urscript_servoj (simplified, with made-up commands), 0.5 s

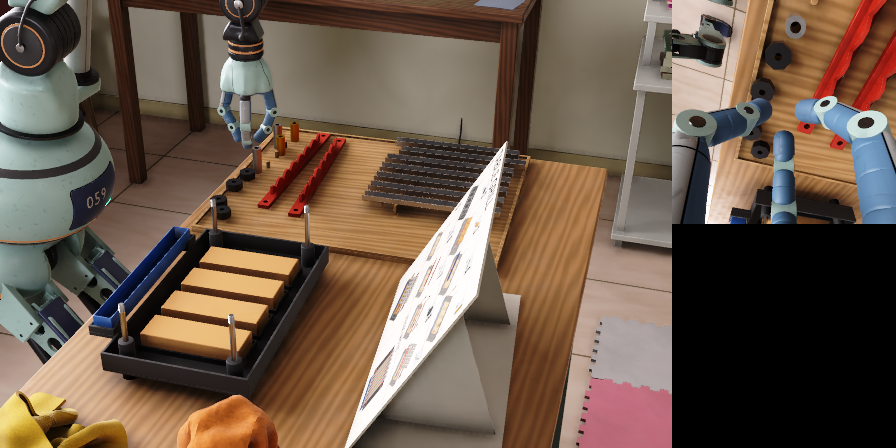R joints -9 8 127 -4 37 23, 336 53 888, -2 -2 -100, 98 -18 -2, 22, tips 0 -19 147, 16 9 146, -16 10 146. Torso joints 211. Base. Camera 1011 -1388 1585, -29 82 -48, 94 33 -1
servoj([-0.1595, 0.1366, 2.2113, -0.0709, 0.6415, 0.3982])
rq_move(216)
set_thumb([0.000, -0.019, 0.147])
set_index([0.016, 0.009, 0.146])
set_middle([-0.016, 0.010, 0.146])
set_torso([0.211])
set_base([0.000, 0.000, 0.0000])

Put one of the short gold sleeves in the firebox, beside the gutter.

servoj([-0.4681, 0.2213, 2.1067, -0.1334, 0.6647, 0.8184])
rq_move(215)
set_thumb([0.000, -0.020, 0.147])
set_index([0.016, 0.010, 0.146])
set_middle([-0.017, 0.010, 0.146])
set_base([0.000, 0.000, -0.0001])
